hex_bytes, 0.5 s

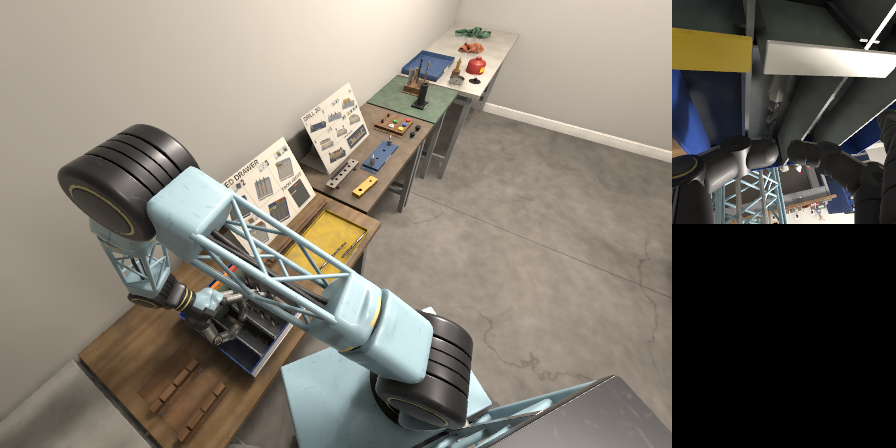R -295 873 311, 61 79 -4, 37 -24 90, 7, tips 0 -18 157, 30 101 174, 0 13 160, -30 101 174. Camera 942, 0 78 63, 100 0 0

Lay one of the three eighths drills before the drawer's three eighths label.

800800800800800800D918007CD7FD8008BB7678008427FB8008B2772
